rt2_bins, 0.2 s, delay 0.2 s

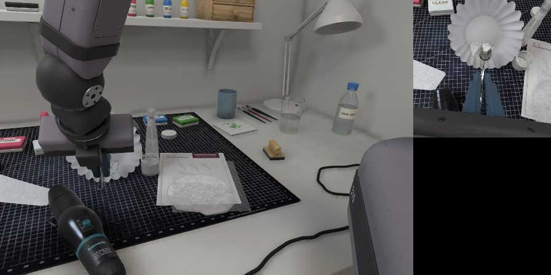R 562 -185 61, 35 -51 -78, -83 -56 0, 6. Camera 209 214 356, 30 -87 -40, -93 -35 5

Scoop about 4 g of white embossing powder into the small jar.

0 116 127 137 142 131 97 255
